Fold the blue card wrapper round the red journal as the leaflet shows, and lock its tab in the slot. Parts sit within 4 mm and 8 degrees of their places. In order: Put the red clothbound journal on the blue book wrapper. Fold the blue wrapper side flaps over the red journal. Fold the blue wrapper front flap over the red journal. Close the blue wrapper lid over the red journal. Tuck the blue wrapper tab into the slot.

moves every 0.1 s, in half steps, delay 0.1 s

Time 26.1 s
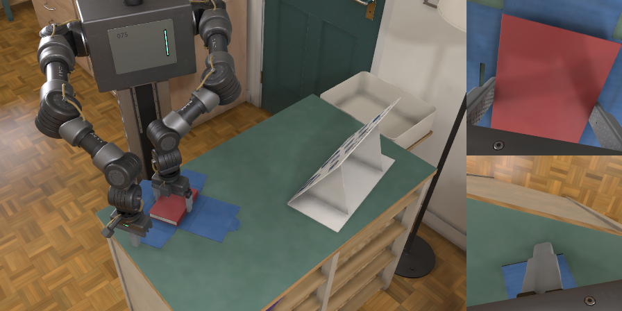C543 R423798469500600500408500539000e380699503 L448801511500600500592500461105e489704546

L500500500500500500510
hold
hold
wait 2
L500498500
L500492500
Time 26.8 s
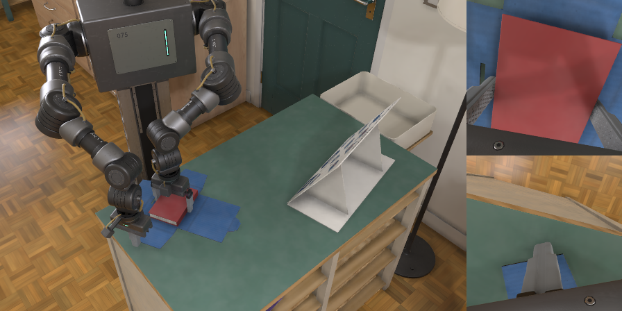C543 R423798469500600500408500539000e380699503 L448801511500600500592500461110e489705546

L500482500
L500474500
L500470500
L500468500
L500480502
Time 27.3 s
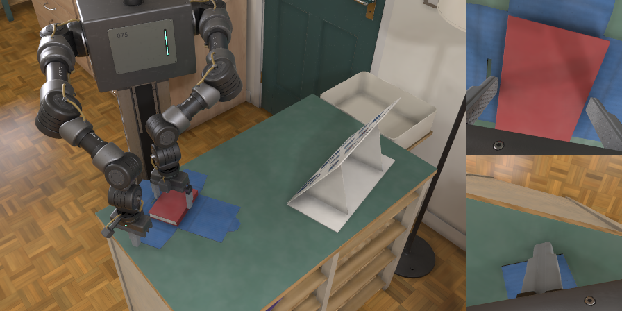C543 R423798469500600500408500539000e380699503 L448795511500600500592500461110e490701546

L500492502
hold
hold
L507496518500518500460
L516494539500540500460
L520494545500560502460
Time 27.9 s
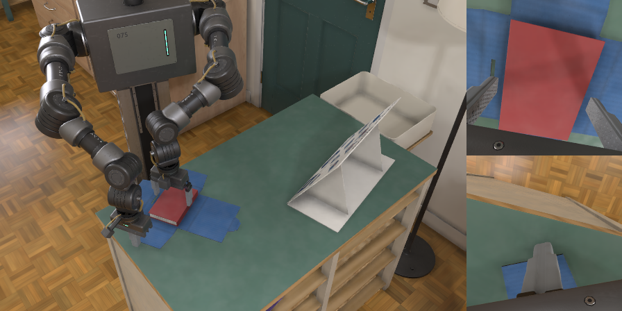C543 R423798469500600500408500539000e380699503 L448793512500600500590500457109e492699546

L518498541500574502461e532474506
L514500535500578500500e520468503
L512500533500580498500
L510498529500580500500
L510500529502580500500
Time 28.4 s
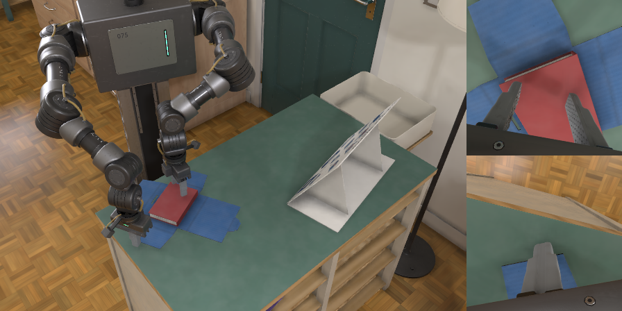C543 R423798469500600500408500539000e380699503 L452793523500600500546499411056e499693547

L512500529500580500500
L511500527500580500500
L513500527500580500500e506472504
L511498525500580500500e504472504
L511500527500580500500e500480502
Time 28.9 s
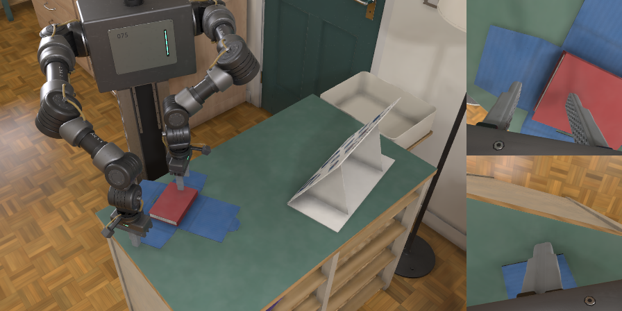C543 R423798469500600500408500539000e380699503 L455793530500600500474500404056e502687548

L511500527500580500500
L511502527500580500500
L511504527502582500500
L511502527500580500500e512500505
L510504531500580500500e518506505
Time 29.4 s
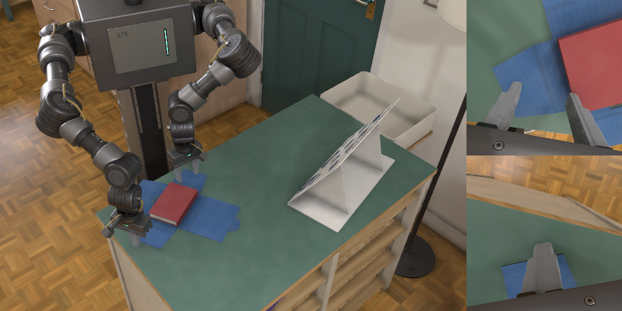C543 R423798469500600500408500539000e380699503 L458793537500600500415500447056e503683549

L512506533500580500500
L514508533500580500500e516506503
L516512537500580500500e526518505
L518514543500574500500
L521516551500548500500e524520505
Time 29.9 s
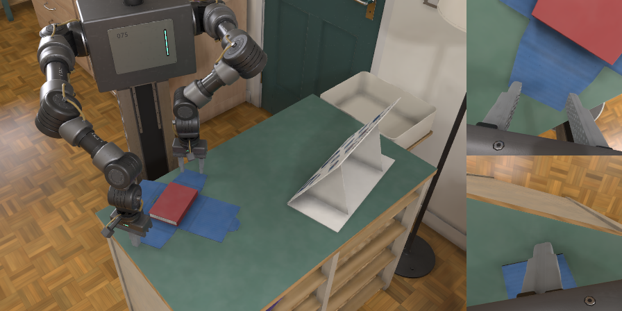C543 R423798469500600500408500539000e380699503 L462795545500600500402500518056e508685550

L521514555500520500500e532532508
L516512539e528532508
Le516516505
hold
hold
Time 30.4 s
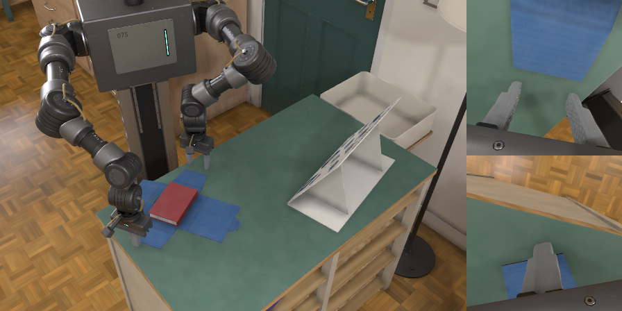C543 R423798469500600500408500539000e380699503 L466798556500600500408500539056e514691552

hold
hold
L500474500500500500540
L500444500500500500540
L500420500500500500540
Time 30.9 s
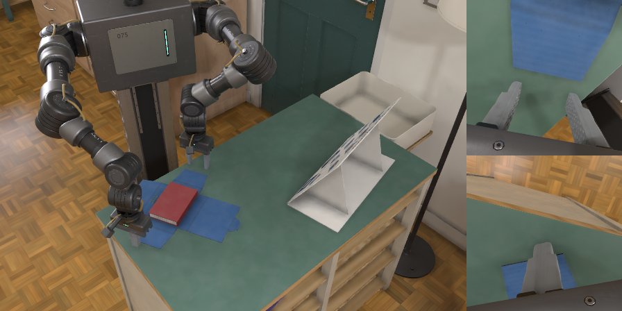C543 R423798469500600500408500539000e380699503 L466796555500600500408500539056e514689552

L500412502500500498540
L500420500500500498530
L500440500
L500466500
hold
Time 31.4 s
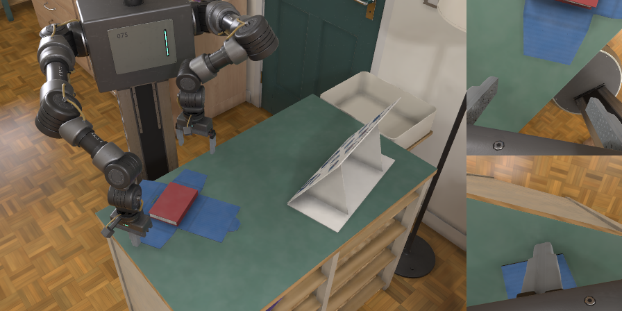C543 R423798469500600500408500539000e380699503 L466776556500600500408501539110e515672556

hold
hold
L498500500500498502500
L496500496500494502500
L495500488498486500500
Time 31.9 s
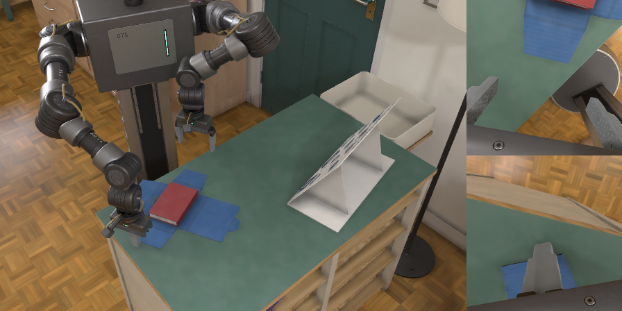C543 R423798469500600500408500539000e380699503 L466775555500600500408500538110e516670556

L491502477498478500500
L486502467496468500500
L482502457494458502500
L479500451494448502500
L477500443494440504500
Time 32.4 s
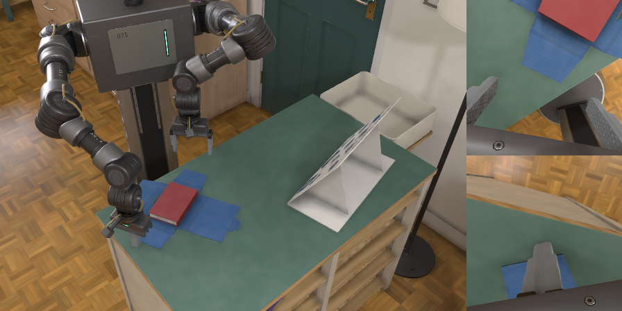C543 R423798469500600500408500539000e380699503 L462775547500600496401500511110e513672555

L473500438492432504500
L472500434492424506500
L470500430492420508500
L472498428491416510500e473514488
L470496428493410512500e471512488
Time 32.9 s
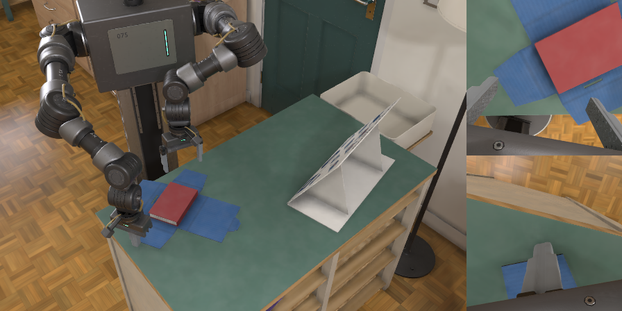C543 R423798469500600500408500539000e380699503 L455775530499599490416494446110e507676552

L470494428493408514500e471516488
L470494430493406514500e469518488
L472494432493404516500e469522488
L473494436495406518500e472520490
L477494443497408518500e468520490
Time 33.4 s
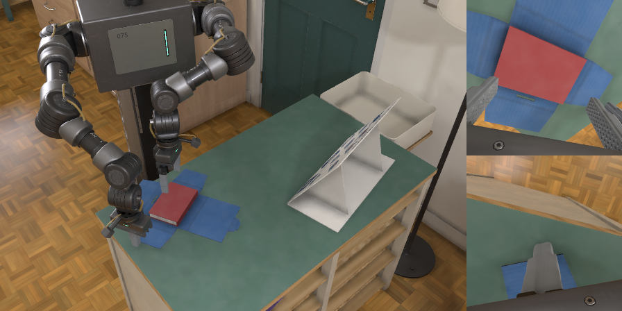C543 R423798469500600500408500539000e380699503 L448774513498599484479484404110e499680548

L481496449497412518500e472518492
L481494453497416516500e470520492
L482496457499422516500e474516495
L486496463501428516500e474516495
L490496469499436514500e482512497
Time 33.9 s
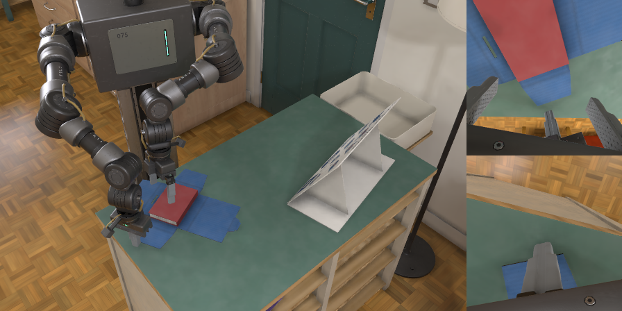C543 R423798469500600500408500539000e380699503 L442773498497598481562487422110e491685546

L489498475499444512500e482512497
L493498480499454510500e484510497
L495498484502464508500e490508499
L497498490502474506500e494504500
L496500494500484504500
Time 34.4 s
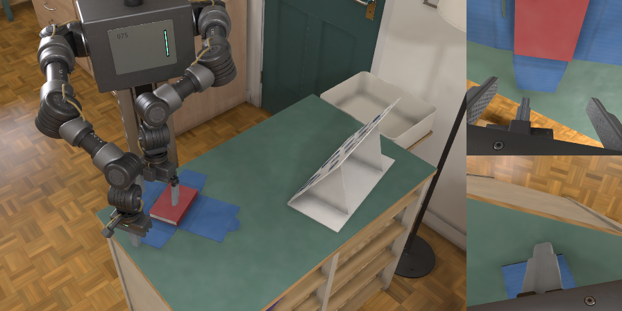C543 R423798469500600500408500539000e380699503 L440772492496598480590495457110e486688546

L498500496500492502500
L500500500
hold
hold
R496470502500500500540 L500524502504500498500
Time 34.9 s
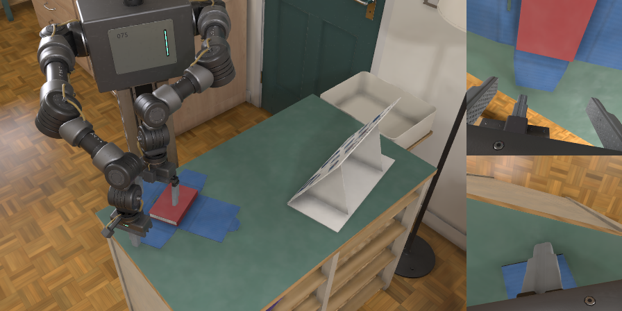C543 R423798469500600500408500539000e380699503 L440772492496598480592496462110e485689545

R488438503500500500540 L502550504512500497500
R470418504500500500540 L500572508520500495500
R453424509500500500540 L500578508524500495500
R460468508500500500534 L500570506520500497500
R474520505 L502552504512500497500e444534507
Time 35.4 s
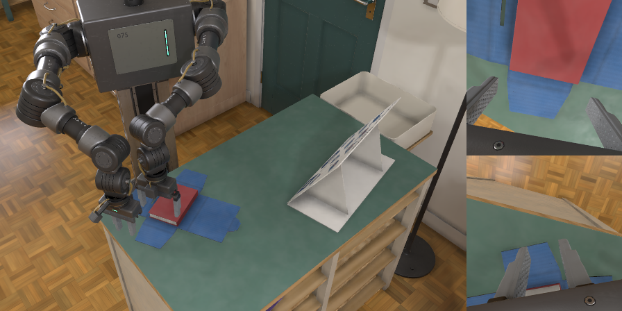C543 R416782470500600499408500539043e371688501 L440788493499600495592499461110e474698545

R490532501502500500500 L504528502506500498500
R500514500 L502510500
hold
hold
hold
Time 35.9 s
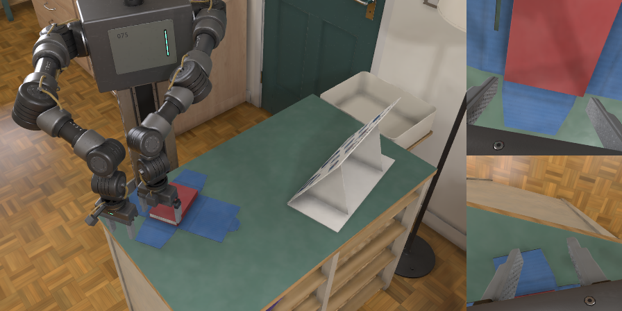C543 R414787471500600500408500539056e368690501 L440793493500600499592500461110e466703546

hold
L502504500
hold
hold
hold
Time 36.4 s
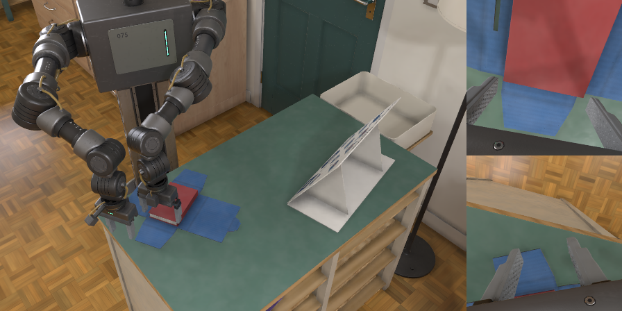C543 R414787471500600500408500539056e368690501 L440793493500600499592500461110e466704546

R518524497500500500460 L511498525500514500460
R538546494500500500460 L519494547500532500460
R548556495500500500460 L527494556500552500460
R544548494498500500461 L525498555500568500465
R522528497 L517498549500574500500
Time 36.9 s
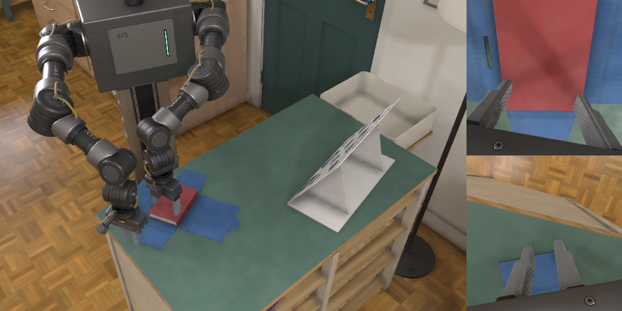C543 R422796470500600501408500539017e376697502 L444793503500600499578499437070e480700545

R504510498 L514498545500576500500e542468502
L514498541500576500500
L516500541502576500500
L518500537502576500500
L516500535500576500500
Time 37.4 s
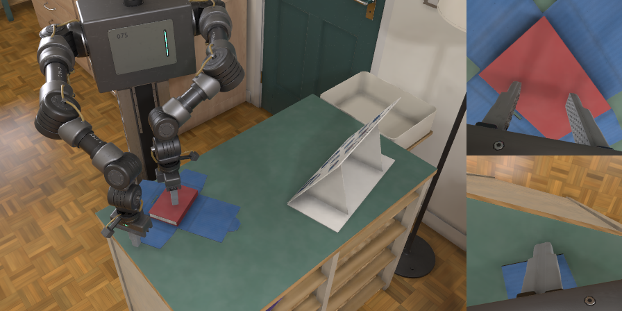C543 R423798469500600500408500539000e380700503 L448793514499600499519499402057e491693546

L514500535500576500500
L514500535500576498500e512468505
L514498535500576498500
L514500535500576500500
L514500535502576500500
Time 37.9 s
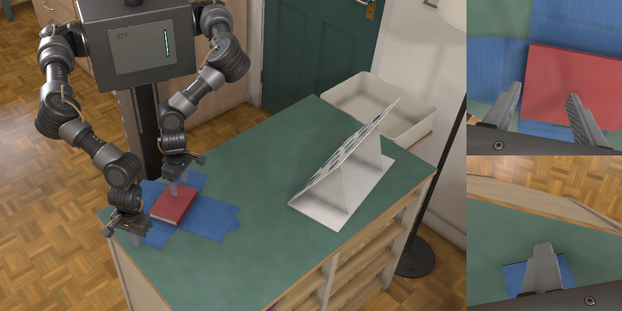C543 R423798469500600500408500539000e380700503 L452793523500600499450499413057e495685547

L514500535500576500500
L514500535500576500500e518488505
L514500537500576500500e520494505
L516500539500576500500
L518500539500574500500
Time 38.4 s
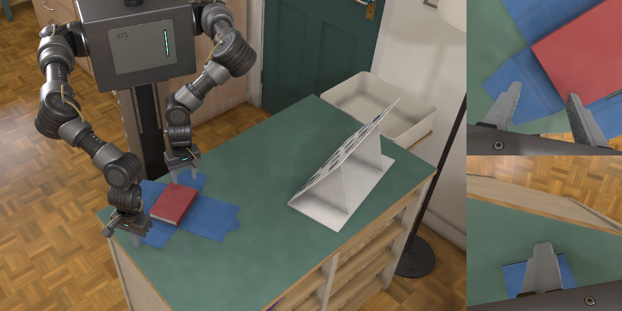C543 R423798469500600500408500539000e380700503 L456793533499600500406499466057e499682548

L518502543500576500500e526506505
L519506549502576500500e540528506
L523514557502566500500e544530508
Re504494498 L528520566500554500500
L526522566500532500500e532526508
